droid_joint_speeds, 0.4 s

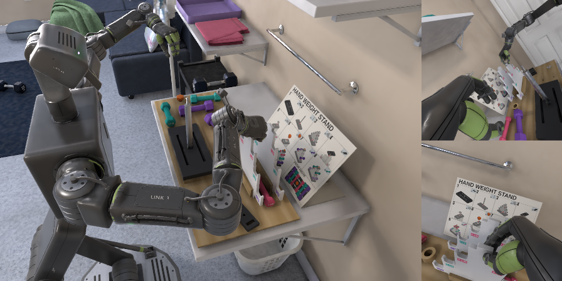R joints 90 28 -85 100 51 -64 90, 568 16 263, 12 42 -90, 99 -5 11, 5, tips 15 35 124, 24 55 126, 7 55 125, -10 40 61, -21 40 55. L joints 116 86 -99 61 149 -96 -76, 398 508 359, 21 -42 -88, -40 79 -47, 42, tips 15 -18 124, 24 -75 125, 6 -75 125, -10 -40 66, -21 -39 60. Torso joints 456. Base. Camera 196 -733 953, 22 72 -66, 96 -29 -1

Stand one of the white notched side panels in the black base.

[0.12, -0.02, 0.09, -0.03, 0.15, -0.10, -0.08, 1.00, 0.002, 0.002, 0.000, 0.000, 0.000, 0.000, 0.000, 0.000, 0.000, 0.000, 0.003, -0.004, -0.002, 0.000, -0.007, 0.00, 0.00, 0.00, 0.00, 0.00, 0.00, 0.00, 0.56, 0.000, 0.000, 0.000, 0.000, 0.000, 0.000, 0.000, 0.000, 0.000, 0.000, 0.000, 0.000, 0.000, 0.000, 0.000, 0.000, 0.000, 0.000, 0.000]
